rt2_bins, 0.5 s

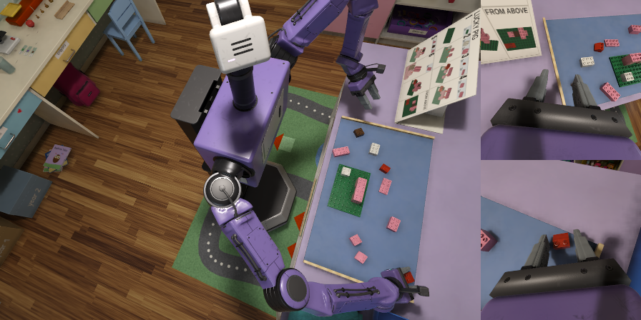R 702 -247 35, 61 42 -67, 57 -82 0, 49. L 428 346 145, 66 -24 -71, -34 -94 0, 48. Base. Camera 258 -362 1077, -24 30 -92, 92 36 -13

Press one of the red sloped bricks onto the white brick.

0 128 128 127 128 128 128 255 128 128 128 128 128 128 124 128 128 128
